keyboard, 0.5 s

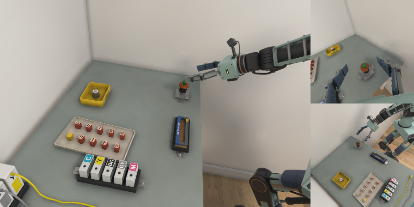R 204 433 746, -69 55 47, 56 0 83, 104. Base. Camera 1364, 6 63 77, 99 -10 0

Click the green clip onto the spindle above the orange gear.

> d16 r27 s10
